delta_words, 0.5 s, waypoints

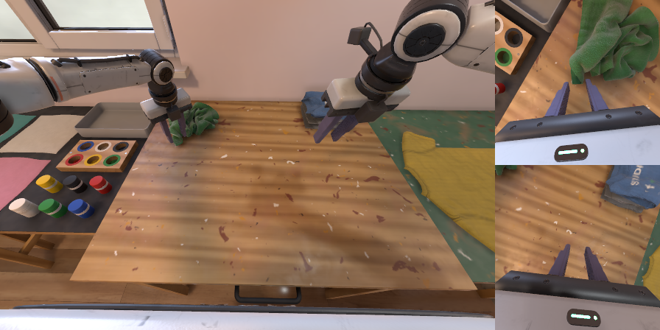R 202 305 346, -5 95 31, 99 0 16, 37. L -256 432 492, -16 97 18, 75 0 66, 41. Base. Camera 1303, 0 77 63, 100 0 0

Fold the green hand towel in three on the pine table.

R right 0 tipaway 0 L left 7 down 36 away 9 tipaway 0 B500500500
